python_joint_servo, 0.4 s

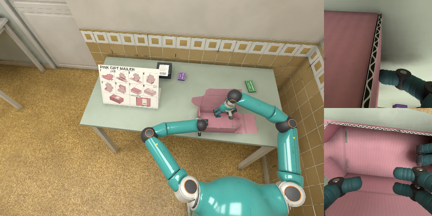R joints 130 41 -68 81 96 -103 -29, 552 -14 141, 8 -2 -100, -15 99 -3, 40, tips 0 -29 129, 12 27 130, -12 27 130. L joints 114 69 -78 122 62 -74 -7, 561 126 20, 52 -9 -85, 6 100 -7, 5, tips 0 9 125, 12 -14 126, -12 -13 128. Torso joints 319. Base. Camera -15 318 1174, 51 5 -86, 4 -100 -3
right.servo_j([2.277, 0.719, -1.185, 1.412, 1.679, -1.789, -0.506])
right.gripper.move(0.040)
right.move_thumb(0.000, -0.029, 0.129)
right.move_index(0.012, 0.027, 0.130)
right.move_middle(-0.012, 0.027, 0.130)
left.servo_j([1.984, 1.205, -1.354, 2.138, 1.081, -1.293, -0.120])
left.gripper.move(0.005)
left.move_thumb(0.000, 0.009, 0.125)
left.move_index(0.012, -0.014, 0.126)
left.move_middle(-0.012, -0.013, 0.128)
torso.move(0.319)
base.move(0.000, 0.000, 0.000)

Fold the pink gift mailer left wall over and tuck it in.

right.servo_j([2.338, 0.390, -1.276, 0.954, 1.593, -1.734, -0.764])
right.move_index(0.012, 0.029, 0.131)
right.move_middle(-0.012, 0.028, 0.130)
left.servo_j([1.967, 1.196, -1.367, 2.130, 1.069, -1.283, -0.117])
left.gripper.move(0.000)
left.move_thumb(0.000, -0.005, 0.117)
left.move_index(0.012, -0.005, 0.122)
left.move_middle(-0.012, 0.000, 0.122)
